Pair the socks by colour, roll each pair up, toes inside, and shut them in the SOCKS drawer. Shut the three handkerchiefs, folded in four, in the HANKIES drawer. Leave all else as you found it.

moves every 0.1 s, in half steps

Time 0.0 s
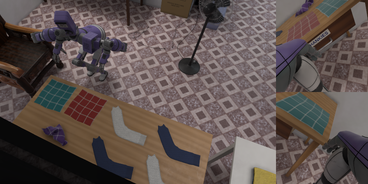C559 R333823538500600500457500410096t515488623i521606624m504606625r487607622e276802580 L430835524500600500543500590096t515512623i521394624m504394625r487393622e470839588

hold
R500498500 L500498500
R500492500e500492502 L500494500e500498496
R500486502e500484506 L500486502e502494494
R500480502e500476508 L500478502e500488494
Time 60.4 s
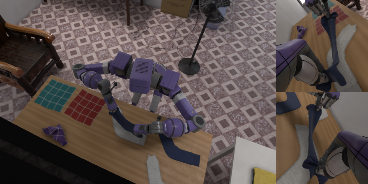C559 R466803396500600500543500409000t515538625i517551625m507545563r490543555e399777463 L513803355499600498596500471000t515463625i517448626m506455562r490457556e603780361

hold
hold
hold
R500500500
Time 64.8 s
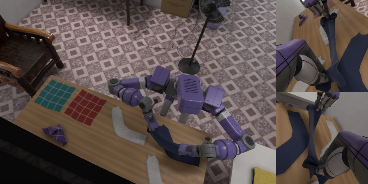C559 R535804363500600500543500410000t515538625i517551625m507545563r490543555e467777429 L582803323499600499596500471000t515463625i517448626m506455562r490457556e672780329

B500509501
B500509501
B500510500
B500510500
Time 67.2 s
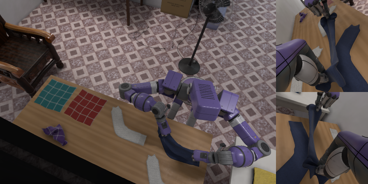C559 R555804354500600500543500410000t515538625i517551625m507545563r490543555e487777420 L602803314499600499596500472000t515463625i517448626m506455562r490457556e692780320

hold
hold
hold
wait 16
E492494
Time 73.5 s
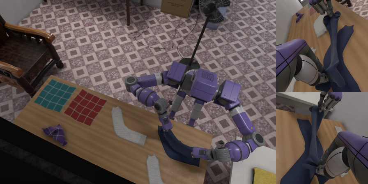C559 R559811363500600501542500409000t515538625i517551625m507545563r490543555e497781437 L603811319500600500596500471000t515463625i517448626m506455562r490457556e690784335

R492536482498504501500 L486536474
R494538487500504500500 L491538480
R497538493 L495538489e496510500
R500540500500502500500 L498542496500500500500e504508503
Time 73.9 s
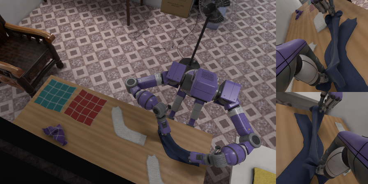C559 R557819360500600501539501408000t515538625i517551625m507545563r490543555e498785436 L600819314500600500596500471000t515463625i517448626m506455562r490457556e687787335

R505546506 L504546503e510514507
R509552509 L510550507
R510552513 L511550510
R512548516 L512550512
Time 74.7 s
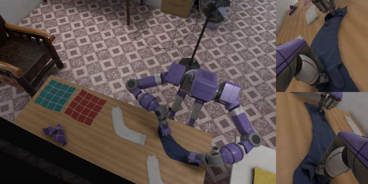C559 R562838365500600500539500408000t515538625i517551625m507545563r490543555e499793441 L605838319500600500596500471000t515463625i517448626m506455562r490457556e693794339

R505512506 L505510506
hold
R500500500
hold
Lt503475490
R498500501t502518493i503484493m500499502r500499502 L502500499t502486494i502512495m500500503r500501502
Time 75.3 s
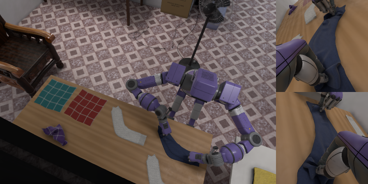C559 R563839366500600500539500408000t515538625i517551625m507545563r490543556e499793441 L605839320500600500596500471000t515463625i516448626m506455563r490457556e694795340

R497500504t500494499i499510500m500499506r500499505 L504500498t500507499i499489501m500501506r500501505
R498500505t500478500i499527501m500498508r500498509 L505500497t500522499i498474500m500501510r500502509
R498500505t500474500i499530499m500499508r500498508 L505500497t500525500i499471499m500501508r500502508
R498502505t500481500i499521499m500499504 L505502497t500518500i499480499m500500505r500501505
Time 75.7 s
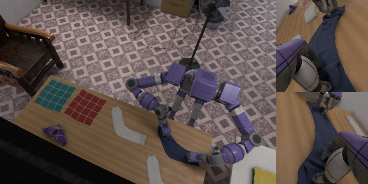C559 R562839367500600500539500408029t515517625i516578626m507543572r490540565e499793442 L607839319500600500596500471029t515484625i515422626m506457573r490460565e695795340

R498502505i500507499m500501503 L506502499t500507500i500493499
R498500505t500499500 L506500499t500501500m500500501
Ri500499500 L504500498i500501500
R497500504 L504500498
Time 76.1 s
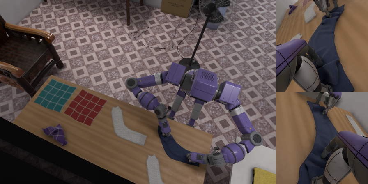C559 R562839368500600500539500408034t515513624i515581625m507544574r490540566e499792443 L608839319500600500596500471033t515487624i515419625m506457574r490460566e696794341

R498502505 L504500498
R498502505 L504500500
R498500505 L506502499
R498500505
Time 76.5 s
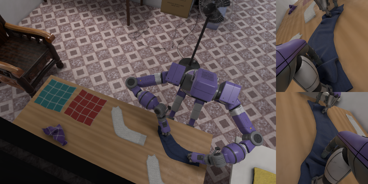C559 R561839369500600500539500408034t515513625i515580625m507544574r490540566e498792445 L609840319500600500596500471033t515487624i515420625m506457574r490460566e697794341

L504500498
R497500504 L505500497
R498500505 L505500497
R498500505 L505500497
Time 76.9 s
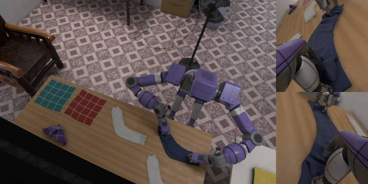C559 R561840370500600500539500408034t515513625i515580625m507544574r490540566e498792446 L610839318500600500596500471033t515487624i515420625m506457574r490460566e697794341

R498500505 L504502500
hold
L502500499
hold
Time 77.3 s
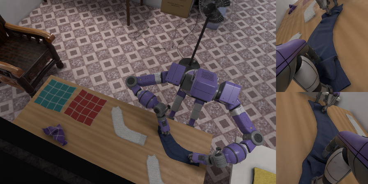C559 R561840371500600500539500408034t515513625i515580625m507544574r490540566e498791447 L610840318500600500596500471033t515487624i515420625m506457574r490460566e698794342

hold
hold
R500480500 L498480501
R500460500 L498458501
R499446498 L499444498
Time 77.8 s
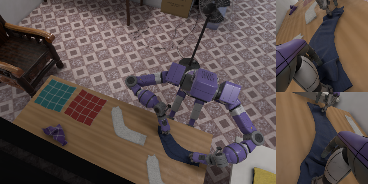C559 R561835371500600500539500408034t515513625i515580625m507544574r490540566e498790446 L610835318500600500596500471033t515487624i515420625m506457574r490460566e698793341

R495442494500498500500 L497442495500496500500
R481446474500494500500 L488446479500492500500e484474485
R465452453500494500500 L480450461500490500500
R449464433500494500500 L473464446501488497500
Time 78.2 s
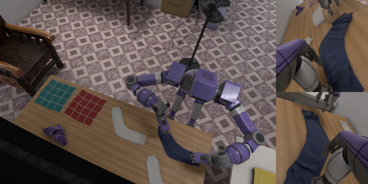C559 R556823365500600500542500409034t515513625i515580625m507544574r490540566e497785443 L608823313500600500597500476033t515487624i515420625m506457574r490460566e694788338

R441476426500494500500 L468476440499490498500
R446486432499496498500e503492468 L470486445500492500500
R459492446e503496474 L478494457500494500500
R478498471498498501500 L489498476
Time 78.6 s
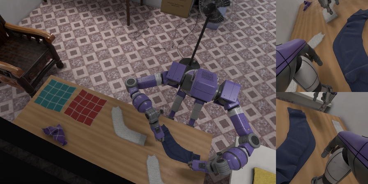C559 R545820351501600500545500410034t515513625i515580625m507544574r490540566e498784436 L602820302501600501598500482033t515487624i515420625m506457574r490460566e684786334

hold
R500500500
hold
B502500500
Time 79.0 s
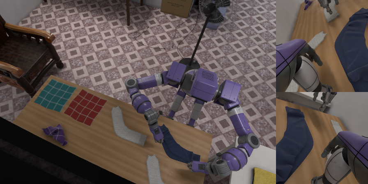C559 R544820350500600500545500411034t515513625i515580625m507544574r490540566e498785435 L602820301501600500598499482033t515487624i515420625m506457574r490460566e684786334

B510498500
B524494500
B538491500
B545490500
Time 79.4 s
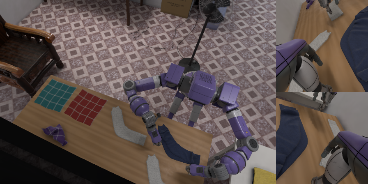C559 R539819343500600499545499411034t515513625i515580625m507544574r490540566e492785428 L596819294500600500598500482033t515487624i515420625m506457574r490460566e678786326

B542491500
B530493500
B513497500
hold
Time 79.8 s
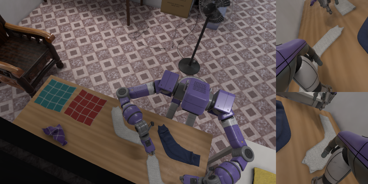C559 R529820330501600500545500411034t515513625i515580625m507544574r490540566e484785417 L586820282501600501598499482033t515487624i515420625m506457574r490460566e669786315

hold
hold
L496502497
hold
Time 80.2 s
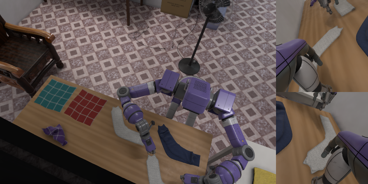C559 R530820332500600500545500411034t515513625i515580625m507544574r490540566e484785417 L587820283501600500598499482033t515487624i515420625m506457574r490460566e670786316

hold
hold
hold
R503506492500498500500t500505500i500495500 L498506481496504502500t500495500i500505500
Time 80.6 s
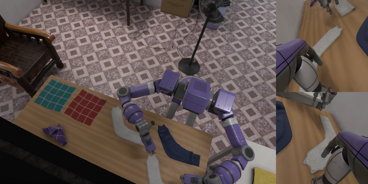C559 R530820331500600500545500411033t515514625i515580625m507544574r490540566e484785417 L587820282500600500598500482033t515487625i515420625m506457574r490460566e670786316

R506510484500496500500 L496510462492508502500
R508516474500494500500t500505500i500495500 L492518440488512503500t500495500i500505500
R508520470500494500500i500497500 L490520423483516506500i500503500
R511524466500494500500t501511498i501489498m500500498r500500498 L490522417481518507500t501491499i501510499m500500498r500500498
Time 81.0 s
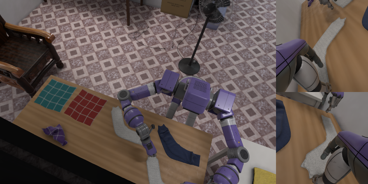C559 R532824326500600500549500413024t515519625i515574625m507544574r490540566e485787412 L585824268496599490596501472024t515481625i515426625m506457574r490460566e662787314

R511522466500494500500t500502500i500499500m499500500r500500501 L490522417480518505500t500498500i500502500m500499500r500500501
R509518472500494500500t499498500i499503501m500500501r500500501 L490518432484514503500t500501500i500498500m500500501r500500501
R506514480i499505501 L492512451488510503500
R503506492500498500500 L497506475
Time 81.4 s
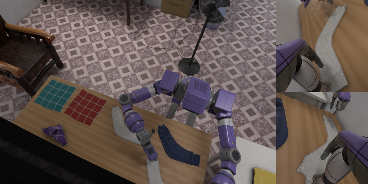C559 R534827320500600500552500415024t515520624i515574625m507544574r490540566e488789406 L583827255492598482593501462023t515480624i515426625m506457574r490460566e648785312

hold
L502500499497500499500
R502500499
L500500500
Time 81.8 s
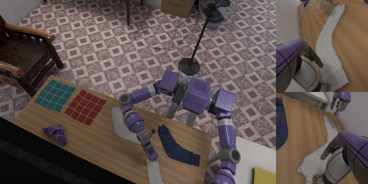C559 R534827320500600500553500415024t515519624i515574625m507544574r490540566e488789406 L584827254492598481593500462024t515480624i515426625m506457575r490460566e647785312

R500500500
hold
R499500498500502500500 L497500499
R502504495500508500500 L496502497500502500500
R505508491500514500500 L495508498500504500500
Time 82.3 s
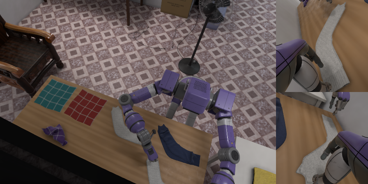C559 R534828319500600500549500413024t515519624i515574625m507544574r490540566e488790405 L583828254492598481592500461024t515480624i515426625m506457575r490460566e646785312

R507512488500520500500 L494512496500506500500
R507516486498524501500 L493516494500506500500
R505520487498528501500 L490520493500506500500
R506526489500530500500 L491526495500508500500
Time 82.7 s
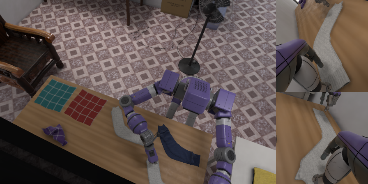C559 R536832316500600500531500405024t515519624i515574625m507544574r490540566e489792403 L581832253491598481590500457024t515480624i515426625m506457575r490460566e640785313

R505530491500530500500 L493528494500508500500
R504530494500526500500 L497528493500506500500
R501528497501518502500 L496522497e424472516
R500522500501510502500 L498510501e451480509
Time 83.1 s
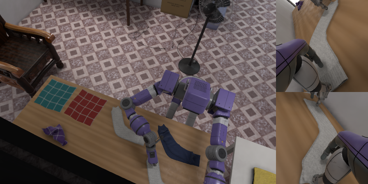C559 R536838315500600501515501401024t515519624i515574625m507544574r490540566e491795402 L580837252490598482588501453024t515480624i515426625m506457575r490460566e626781315

R500510500 Le484492503
L503502501
hold
hold
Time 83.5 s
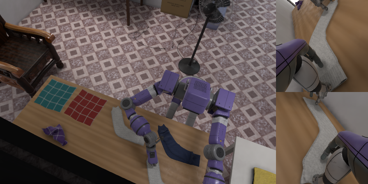C559 R536839315500600500514500401024t515519624i515574625m507544574r490540566e491796402 L581837252490598482589500454024t515480624i515426625m506457575r490460566e623779316

hold
R500502500
hold
R500504500 L499502498
R500504500 L500504500
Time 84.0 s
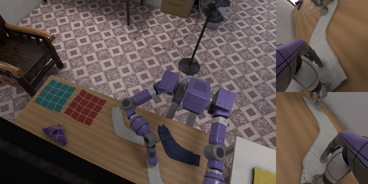C559 R536839315500600500514500401024t515519624i515574625m507544574r490540566e491796402 L580837252490598482589500454024t515480624i515426625m506457575r490460566e624780315

R500504500 L503506501
R500504500
L498502501
R500502500
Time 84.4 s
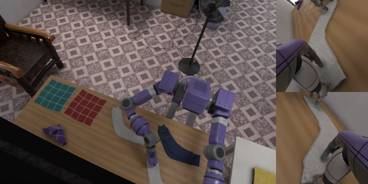C559 R536840315500600500514500401024t515519624i515574625m507544574r490540566e491797402 L581838252490598482589500454024t515480624i515426625m506457575r490460566e623780316

hold
hold
Rt500502500i500499500 Lt500498500i500501500
R501500497t500505500i500496500 L498500501t500495500i500504500
R500500496t500505500 L496500502t500495500
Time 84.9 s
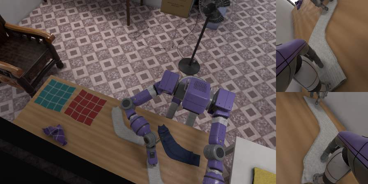C559 R536840315500600500514500401020t515522624i515572625m507544574r490540566e491797402 L580838252490598482589500454019t515477624i515428625m506457575r490460566e623780316

R501498493t500504500i500495500 L495500503t500495500i500504500
R501498493t500504500i500495500 L493500503t500496500i500504500
R501500493t500504500i500495500 L495500503t500496500i500504500
R502500495t500504500i500495500 L495500503t500496500i500504500
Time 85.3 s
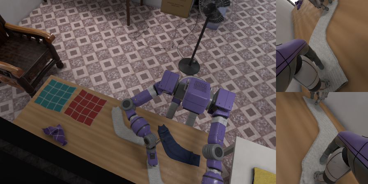C559 R536840314500600500514500401012t515527624i515566625m507544574r490540566e492797401 L579838253490598482589500454012t515472624i516433625m506457575r490460566e621779316

R502500495t500504500i500495500 L495500503t500496500i500504500
R499500494t500504500i500495500 L495500503500502500500t500496500i500504500
R499500494t500504500i501495500 L495500503t500496500i500504500
R501500493t500504500i501495500 L495500503t500496500i500504500
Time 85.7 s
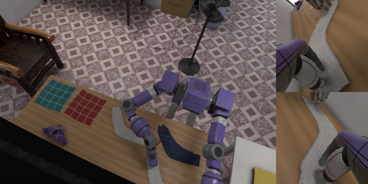C559 R537840312500600500514501401005t515532624i516560626m507544574r490540566e492797399 L578838254490598482588500453005t515467624i516437625m506457575r490460566e620779316

R501500493t500504500i501495500 L493500503t500496500i500505500
R501500493t500504500i500495500 L495500503t500496500i500505500
R502500495t500504500i500495500 L495500503t499496500i500505500
R502500495t500504500i501495500 Lt500496500i501505500
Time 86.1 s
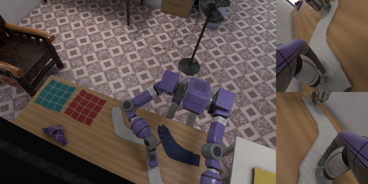C559 R537840311500600500514500401000t515537624i516554626m507544574r490540566e493797398 L576838254490598482588500453000t515462624i516443626m506457575r490460566e619779317

R500500496t500504500 L498500501t500495500i501505500
Rt499504500 Lt500495500i501505500
Rt500505500 Lt500495498i500506498m500500499r500500499
Rt501506498i501492497m500500499r500500499 Lt501485494i502516494m500500497r500500497
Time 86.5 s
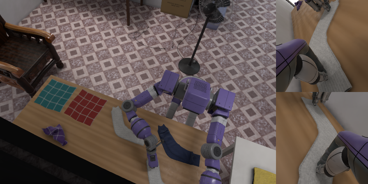C559 R537840310500600500514500401000t515540625i517552626m507544574r490540566e493797398 L576838254490598482588500453000t515459624i516448626m506457574r490460566e619779317

Rt501512495i502486495m500500498r500500498
R499500503t501506497i501492497 Lt501492497i501508497
R498500505t500493499i499508500m499500500r501500500 Lt501508500i500492500m500500501r500500501
R499500507t500481500i498522501m500500501r500500501 Lt500521500i498477501m500500502r500500502
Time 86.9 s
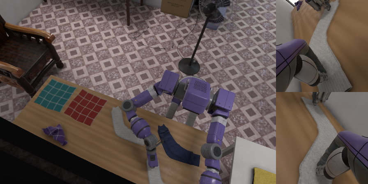C559 R537840311500600500514500401000t515537624i517553626m506544573r490540565e493797398 L576838254490598482588500453000t515462624i516445625m506457572r490460564e619779317

R500498509t500481500i498524500r500500502 L501500497t500522500i499478500m500500502r500500502
R499498507m500500501 Li499485500
Lr500500501
hold
